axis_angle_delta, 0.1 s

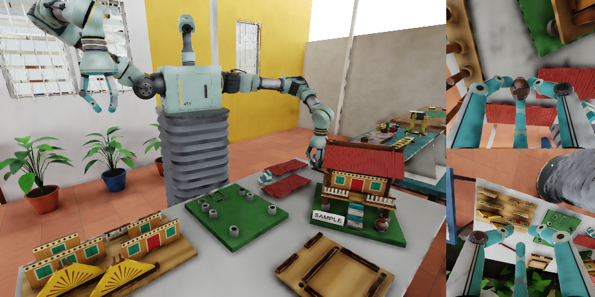R 375 -362 440, 0 0 -100, 0 100 0, 29, tips 0 -23 147, 20 11 147, -20 11 147. L 395 511 92, 0 0 -100, 67 -74 0, 30, tips 0 22 146, 20 -12 147, -21 -12 146. Base. Camera 1104 -328 530, -86 40 -33, 43 90 -2

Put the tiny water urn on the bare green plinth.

right position: 0.0 0.0 0.0; gripper: 3.0; thumb: 0.0 0.0 0.0; index: 0.0 0.0 0.0; middle: 0.0 0.0 0.0
left position: -0.4 -3.5 4.5; rotation: -0.13 0.99 0.03 0.3; gripper: 1.6; thumb: 0.0 -0.8 -0.3; index: -1.1 0.7 -0.5; middle: 1.1 0.7 -0.5
base: 0.0 0.0 0.0
